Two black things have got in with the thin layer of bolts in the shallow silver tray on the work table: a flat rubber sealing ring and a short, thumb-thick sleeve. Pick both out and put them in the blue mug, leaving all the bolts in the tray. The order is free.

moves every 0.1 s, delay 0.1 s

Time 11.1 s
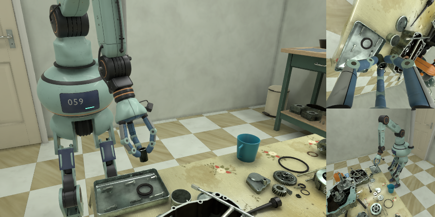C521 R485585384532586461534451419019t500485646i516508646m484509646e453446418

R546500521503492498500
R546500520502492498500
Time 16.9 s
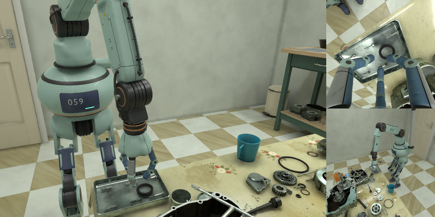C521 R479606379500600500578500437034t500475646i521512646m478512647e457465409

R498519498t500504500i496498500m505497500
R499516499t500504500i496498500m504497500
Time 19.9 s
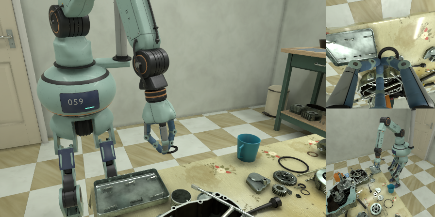C521 R501587388515598489595482474002t500491643i508503644m492502644e460449422

R541499519495483495500
R543500520495482495500
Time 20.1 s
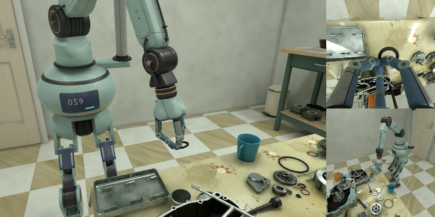C521 R510586392520597487597478487002t500491643i508503644m492502644e464449425

R543501521494483495500i491496494m510497494
R543501521494484494500i491497495m509497495
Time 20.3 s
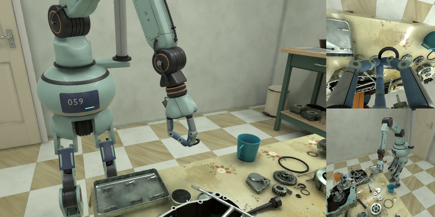C521 R520586396525596486597475501002t500491643i508503644m492502644e468451428

R544500521494483494500t500505497i490496493m511496493
R544500521493483494500t500506496i488495492m513495492
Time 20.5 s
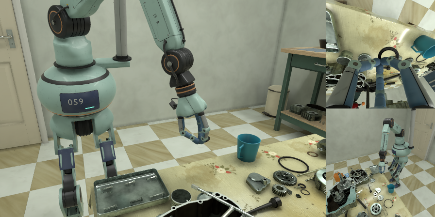C521 R529587400531594485595471514002t500491643i508503644m492502644e471452431

R544501522493484494500t500508496i486494491m515494491
R546501523493484493500
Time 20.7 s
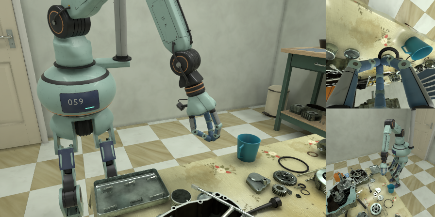C521 R539587404536592484591469528002t500491643i508503643m492502644e475455434

R546501523492484493500
R545501523492485493500t500508495
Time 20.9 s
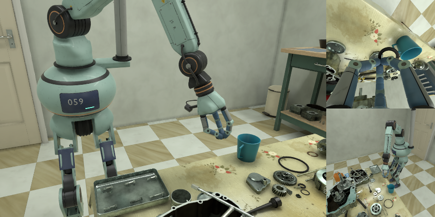C521 R549587409542589484585467540001t500491643i508503643m492502644e479457437

R544501522492486493500
R538501519493488493500
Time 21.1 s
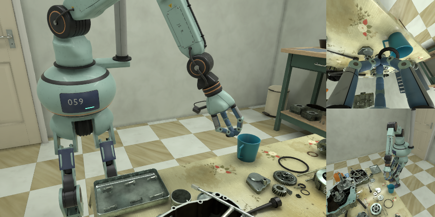C521 R559587413548586484578466552001t500491643i508503643m492502644e483461440

R530500515494491494500
R516500508
